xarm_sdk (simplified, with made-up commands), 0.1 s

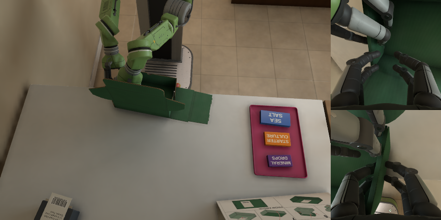R 552 -121 899, 60 13 -79, 8 -99 -10, 7, tips 18 -18 144, 18 5 145, -18 1 144, -18 -22 145. L 601 -81 940, 17 -33 -93, 7 94 -32, 28, tips 18 25 146, 18 -20 147, -18 -25 146, -18 25 146. Base. Camera 1129 147 1932, -43 -5 -90, -9 100 -1
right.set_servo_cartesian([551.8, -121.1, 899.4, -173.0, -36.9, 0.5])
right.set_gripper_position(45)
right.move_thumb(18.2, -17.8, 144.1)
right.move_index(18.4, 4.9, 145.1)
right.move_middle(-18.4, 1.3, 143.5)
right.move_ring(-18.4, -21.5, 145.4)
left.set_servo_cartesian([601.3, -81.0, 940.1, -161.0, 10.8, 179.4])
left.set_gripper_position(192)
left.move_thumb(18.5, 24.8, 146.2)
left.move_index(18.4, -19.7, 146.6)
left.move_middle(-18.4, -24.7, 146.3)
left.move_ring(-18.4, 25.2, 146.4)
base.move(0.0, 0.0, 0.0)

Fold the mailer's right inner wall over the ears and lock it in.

right.set_servo_cartesian([551.9, -120.6, 899.0, -173.1, -36.9, 0.7])
right.set_gripper_position(0)
right.move_thumb(18.2, -12.2, 143.2)
right.move_index(19.4, -8.3, 139.5)
right.move_middle(-18.4, -5.6, 141.0)
right.move_ring(-18.4, -14.3, 143.5)
left.set_servo_cartesian([601.9, -83.7, 960.2, -161.1, 10.8, 179.5])
left.set_gripper_position(251)
left.move_index(18.4, -28.2, 146.8)
left.move_middle(-18.4, -25.0, 146.4)
left.move_ring(-18.4, 25.5, 146.5)
base.move(0.1, 0.0, 0.0)
